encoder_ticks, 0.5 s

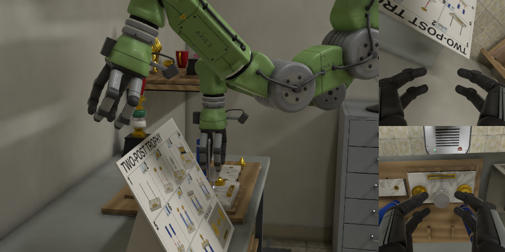R joints -23 -19 45 84 125 142 58, 401 -60 878, -1 0 -100, 0 100 0, 50, tips 19 -33 146, 18 33 147, -18 33 147, -18 -33 147. L joints 34 -1 60 75 127 142 32, 507 471 1084, 35 19 -92, -49 87 -1, 54, tips 18 35 134, 18 -35 134, -18 -34 134, -18 35 134. Torso joints 771. Base. Camera 163 1415 1270, 20 -96 -19, -98 -20 0
1785,1828,2558,3002,3468,3659,2707,50,19,-33,146,18,33,147,-18,33,147,-18,-33,147,2430,2031,2726,2906,3492,3658,2413,54,18,35,134,18,-35,134,-18,-34,134,-18,35,134,771,0,0,2048

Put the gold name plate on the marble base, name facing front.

1782,1757,2743,2973,3330,3816,2577,83,19,-49,146,18,49,147,-18,49,147,-18,-49,147,2430,2031,2726,2906,3492,3658,2413,54,18,35,134,18,-35,134,-18,-34,133,-18,34,134,771,0,0,2048
